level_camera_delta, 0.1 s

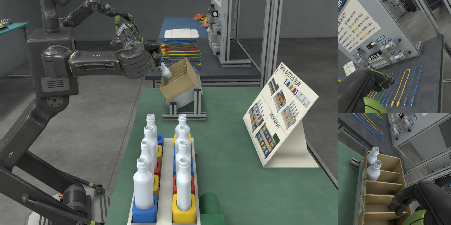R -74 413 1510, 36 93 0, 47 -18 86, 33, tips 15 23 125, 24 71 125, 6 71 125, -10 40 66, -21 40 59. L -242 317 1934, 26 95 17, -79 31 -52, 96, tips 15 12 123, 21 -106 124, 4 -106 125, -13 -107 122, -28 -104 102. Base. Camera 654, -1 39 92, 100 2 0

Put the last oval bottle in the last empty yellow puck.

R499502556499501494501t500500500i500501500m500500500r500500499l500500500 L500500500500500500500 B500500500
